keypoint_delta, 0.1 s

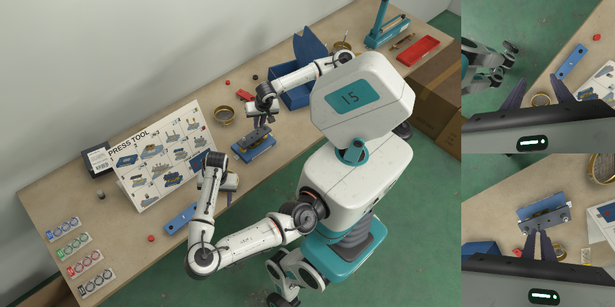R 124 1229 1017, -3 98 21, -99 0 -16, 13. L -39 1192 627, 0 100 0, -100 0 8, 64. Base. Camera 2172, 0 82 58, 100 0 0

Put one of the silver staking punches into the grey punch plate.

R500505500488500498512500502 L500500500 B500500500
